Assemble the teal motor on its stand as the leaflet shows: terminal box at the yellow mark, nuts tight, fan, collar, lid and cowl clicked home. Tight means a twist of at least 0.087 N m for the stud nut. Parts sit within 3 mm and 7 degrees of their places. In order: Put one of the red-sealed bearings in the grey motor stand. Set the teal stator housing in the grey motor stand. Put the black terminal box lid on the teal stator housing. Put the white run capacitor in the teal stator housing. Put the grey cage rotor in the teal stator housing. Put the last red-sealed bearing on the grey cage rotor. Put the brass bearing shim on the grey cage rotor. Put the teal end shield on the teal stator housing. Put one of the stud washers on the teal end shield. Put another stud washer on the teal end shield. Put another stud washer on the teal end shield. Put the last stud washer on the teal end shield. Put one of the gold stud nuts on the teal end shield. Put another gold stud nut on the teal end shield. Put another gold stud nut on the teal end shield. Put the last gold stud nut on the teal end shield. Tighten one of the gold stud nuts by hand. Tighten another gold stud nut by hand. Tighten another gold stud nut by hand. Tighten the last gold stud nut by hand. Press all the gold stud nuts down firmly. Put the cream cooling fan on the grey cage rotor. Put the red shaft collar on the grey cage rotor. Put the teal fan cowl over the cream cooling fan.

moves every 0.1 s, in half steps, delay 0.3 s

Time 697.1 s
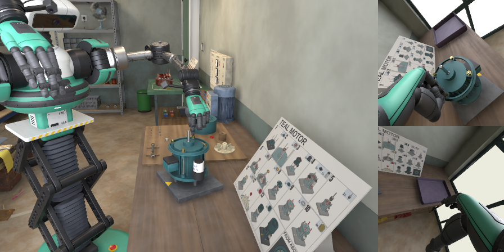C520 R419527390499600501580501440096t515488623i521606624m504606625r487607622l472604602e327517381 L504587474500600500469500595000t521456580i518455624m506456574r490460566l478462559e465523573

L478506495i499498501
L484512501
L493514508i500499500
L500508502
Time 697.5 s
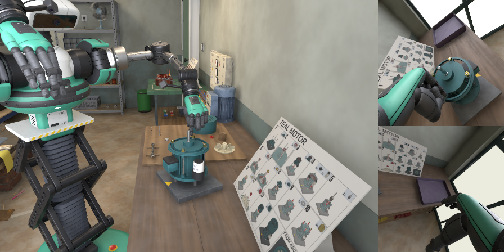C520 R419527390499600501580501440096t515488623i521606624m504606625r487607622l472604602e327517381 L502587473500600501469500595000t521456580i518453624m506456574r490460566l478462559e464523573

L503504492
Li500501500
L500500496i500502500
Li500500501
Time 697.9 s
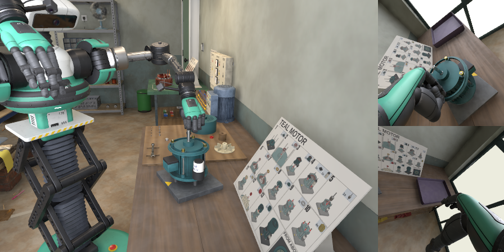C520 R419527390499600500580501440096t515488623i521606624m504606625r487607622l472604602e327517381 L500589474500600501469499595000t521456580i517452624m506456574r490460566l478462559e464524574

hold
L504500502i499497501
L522500507
L537500510
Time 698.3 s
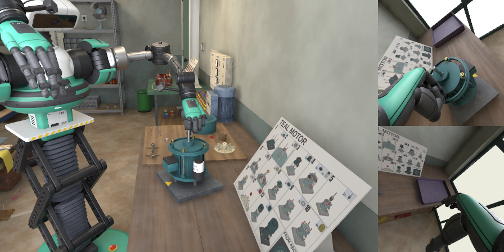C520 R419527390499600501580501440096t515488623i521606624m504606625r487607622l472604602e327517381 L500589472500600501469499595000t521456580i518454624m506456574r490460566l478462559e465524573

L532500508i499497501
Li499495502
L527498510i499494502
Li498493502
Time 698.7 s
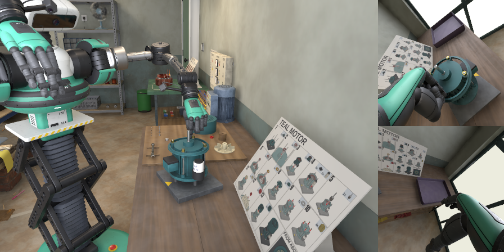C520 R418527389499600501580501440096t515488623i521606624m504606625r487607622l472604602e327517381 L502589473499600501470499595000t521456580i518455623m506456574r490460566l478462559e465524572

Li498493502
hold
L527498510
L527498514i498493502
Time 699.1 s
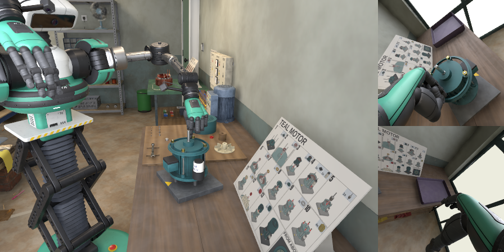C520 R418527389500600501580501440096t515488623i521606624m504606625r487607622l472604602e327517381 L502589473499600501470499595000t521456580i518455623m506456574r490460566l478462559e465524572

L525498518
Li497493502
Li497492502
hold
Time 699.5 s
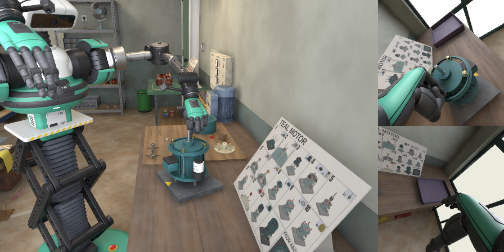C520 R418527389500600501580501440096t515488623i521606624m504606625r487607622l472604602e327517381 L502589473499600501470499595000t521456580i518455624m506456574r490460566l478462559e465524572

hold
hold
hold
L527500512
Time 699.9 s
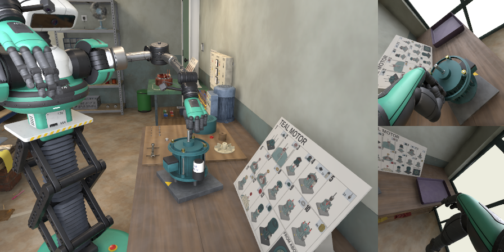C520 R418527389500600501580501440096t515488623i521606624m504606625r487607622l472604602e327517381 L501589474499600501470499595000t521456580i518452625m506456574r490460566l478462559e465525573

L527500514i497494502
hold
Li497495501
Li496494501
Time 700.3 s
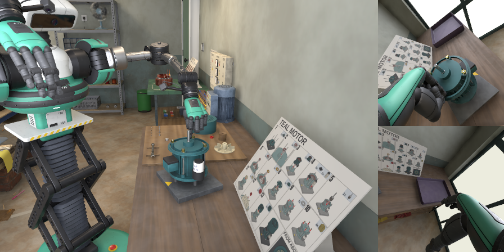C520 R418527389500600501580501440096t515488623i521606624m504606625r487607622l472604602e327517381 L501589474499600501470499595000t521456580i518452625m506456574r490460566l478462559e465525573

Li497496501
Li496492502
hold
Li497495501
